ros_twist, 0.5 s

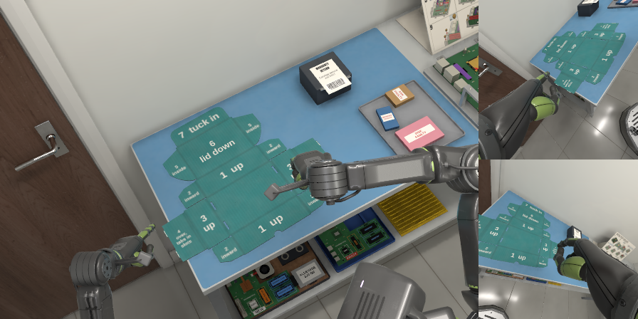R 424 43 1138, 0 0 -100, 100 0 0, 0, tips 33 78 95, 29 110 121, 5 40 64, -10 37 59, -22 38 55. L 388 440 1020, -16 -17 -97, -97 20 13, 0, tips 31 -83 89, 27 -145 95, 5 -40 64, -10 -38 59, -21 -38 54. Base. Camera -195 181 2231, 56 -1 -83, -20 -97 -13

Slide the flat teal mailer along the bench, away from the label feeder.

right_twist: {linear: {x: 0.000, y: 0.000, z: 0.000}, angular: {x: 0.00, y: 0.00, z: 0.00}}
right_gripper: {position: 0.000}
right_thumb: {thumb_x: 0.000, thumb_y: 0.000, thumb_z: 0.000}
right_index: {index_x: 0.000, index_y: 0.000, index_z: 0.000}
right_middle: {middle_x: 0.000, middle_y: 0.000, middle_z: 0.000}
right_ring: {ring_x: 0.000, ring_y: 0.000, ring_z: 0.000}
right_little: {little_x: 0.000, little_y: 0.000, little_z: 0.000}
left_twist: {linear: {x: 0.083, y: -0.050, z: -0.063}, angular: {x: -0.01, y: 0.12, z: -0.38}}
left_gripper: {position: 0.000}
left_thumb: {thumb_x: 0.000, thumb_y: 0.000, thumb_z: 0.000}
left_index: {index_x: 0.000, index_y: 0.000, index_z: 0.000}
left_middle: {middle_x: 0.000, middle_y: 0.000, middle_z: 0.000}
left_ring: {ring_x: 0.000, ring_y: 0.000, ring_z: 0.000}
left_little: {little_x: 0.000, little_y: 0.000, little_z: 0.000}
cmd_vel: {linear: {x: 0.000, y: 0.000}, angular: {z: 0.000}}
